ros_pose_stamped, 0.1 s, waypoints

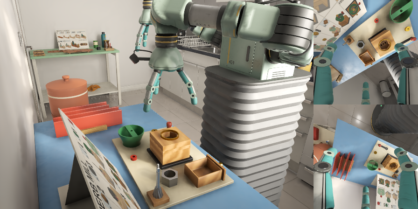R 452 -179 374, 0 0 -100, 0 100 0, 142, tips 0 -82 147, 71 41 147, -71 41 147. L 544 206 277, 0 1 -100, 0 -100 -1, 142, tips 0 82 147, 71 -41 147, -71 -41 147. Base. Camera 793 779 513, -33 -86 -38, -93 36 0
right_pose: {position: {x: 0.4521, y: -0.1788, z: 0.3737}, orientation: {x: 0.000, y: -1.000, z: -0.002, w: 0.002}}
right_gripper: {position: 0.1421}
right_thumb: {thumb_x: 0.0000, thumb_y: -0.0818, thumb_z: 0.1467}
right_index: {index_x: 0.0707, index_y: 0.0408, index_z: 0.1467}
right_middle: {middle_x: -0.0707, middle_y: 0.0408, middle_z: 0.1467}
left_pose: {position: {x: 0.5436, y: 0.2059, z: 0.2774}, orientation: {x: -1.000, y: 0.000, z: 0.002, w: 0.003}}
left_gripper: {position: 0.1421}
left_thumb: {thumb_x: 0.0000, thumb_y: 0.0820, thumb_z: 0.1466}
left_index: {index_x: 0.0711, index_y: -0.0410, index_z: 0.1465}
left_middle: {middle_x: -0.0711, middle_y: -0.0410, middle_z: 0.1465}
base: {forward: 0.0000, left: 0.0000, turn_left: 0.000}

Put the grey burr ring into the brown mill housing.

right_pose: {position: {x: 0.4468, y: -0.1721, z: 0.3766}, orientation: {x: 0.000, y: -1.000, z: 0.000, w: 0.001}}
left_pose: {position: {x: 0.5388, y: 0.2120, z: 0.2786}, orientation: {x: -1.000, y: 0.000, z: 0.000, w: 0.000}}
base: {forward: -0.0014, left: 0.0020, turn_left: 0.000}
